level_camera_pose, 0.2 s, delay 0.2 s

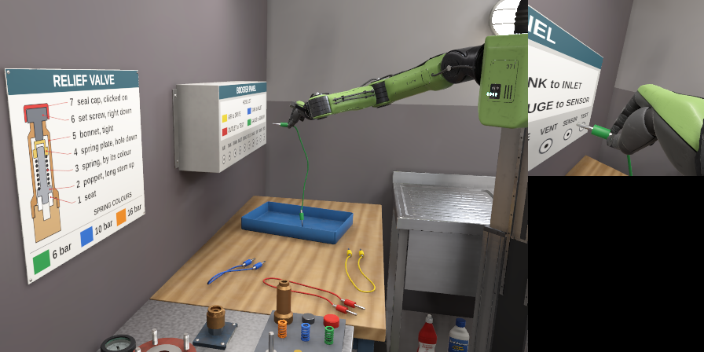R 101 188 1740, -42 73 54, 9 -56 82, 0, tips 16 39 124, 16 57 126, 6 45 63, -10 43 55. Base. Camera 599, 0 22 98, 100 -1 0
R525547685458573554509444582000t500500500i500500500m500500500r500500500 B500500500

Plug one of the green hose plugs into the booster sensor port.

R524564699464579550520454587000t501514495i502486495
